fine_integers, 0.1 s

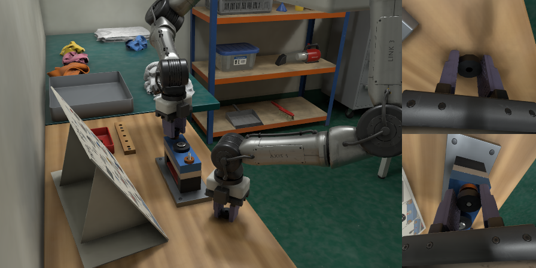R 360 -104 129, 0 0 -100, -95 -31 0, 31. L 334 161 14, 0 0 -100, -60 80 0, 29. Base. Camera 746 820 633, -40 -79 -46, -89 45 2
36027,-10402,12921,25423,-18410,-1,3078,33362,16136,1417,-9887,29808,0,2892,0,0,0

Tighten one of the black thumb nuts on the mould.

36027,-10409,12941,20004,-24190,-11,1992,33375,16115,1417,-9889,29811,-11,1997,2,-4,-1
